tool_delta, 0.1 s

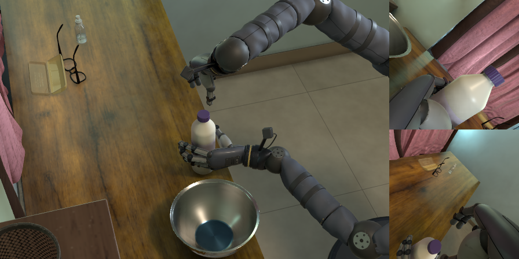R 13 1123 1143, 0 100 0, -47 0 88, 56, tips 15 11 124, 24 82 125, 6 82 125, -10 40 66, -21 40 59. L 1 1306 1159, -68 0 74, 74 0 68, 94, tips 15 8 124, 21 -101 125, 4 -102 125, -12 -102 121, -28 -102 104. Camera 1419, 0 74 67, 100 1 0

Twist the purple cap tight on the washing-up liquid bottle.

R500500500500500500499t499500500i500500500m500500500r500500500l500500500 L501500493503500500499t501501500i500500500m500501500r500500500l500500500
